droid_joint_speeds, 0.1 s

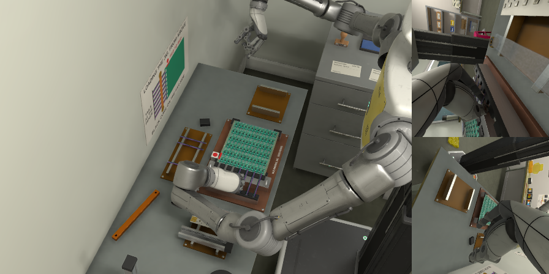R joints 21 55 -1 95 97 -100 -136, 582 -429 211, 55 35 -76, -75 60 -28, 35, tips 13 18 137, 24 89 139, 5 49 117, -11 44 71. L joints 41 30 -58 59 -73 94 6, 481 70 41, -9 -68 -73, 100 -7 -5, 1, tips 16 -38 134, 17 -63 135, 7 -47 76, -11 -44 68. Torso joints 821. Base. Camera 318 1043 1465, 17 -62 -77, -96 -28 1

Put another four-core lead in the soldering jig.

[0.00, 0.00, 0.00, 0.00, 0.00, 0.00, 0.00, 0.31, -0.003, -0.025, -0.008, -0.014, 0.016, -0.006, 0.001, 0.006, -0.041, 0.000, 0.000, 0.000, 0.00, 0.00, 0.00, 0.00, 0.00, 0.00, 0.00, 0.99, 0.000, 0.000, 0.000, 0.000, 0.000, 0.000, 0.000, 0.000, 0.000, 0.000, 0.000, 0.000, 0.000, 0.000, 0.000, 0.00]
